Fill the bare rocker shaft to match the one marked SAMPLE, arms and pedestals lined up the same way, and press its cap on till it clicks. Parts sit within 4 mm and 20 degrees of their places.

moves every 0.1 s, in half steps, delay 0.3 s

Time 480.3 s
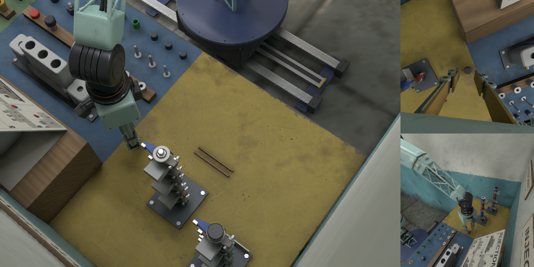C566 R437787378500600499464501593048e462621461

R500508500
R500516500
R500532503
R500540503
R500544503
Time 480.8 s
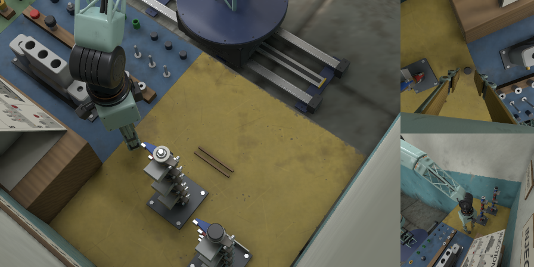C566 R437789378500600500464500593048e462622460

R500538500500500500500
R500528500
R500516500
hold
R500502500
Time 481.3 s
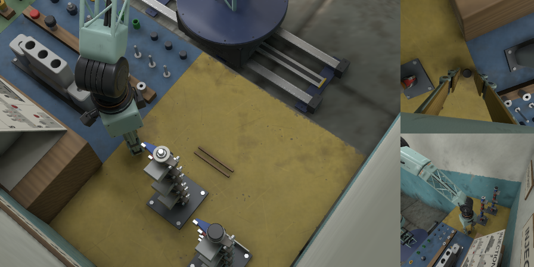C566 R437798379500600500464500593048e461629458

hold
R500502500500500500471
hold
hold
hold
hold
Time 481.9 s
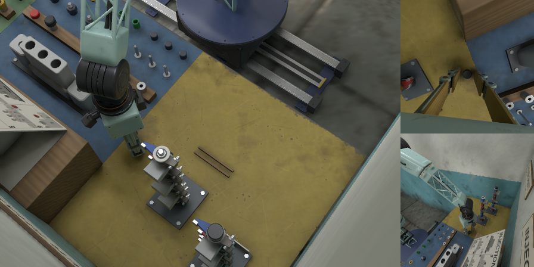C566 R437799379500600500464500593035e461630457

hold
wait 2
R500484500
R500464500
R501430499
R503408497
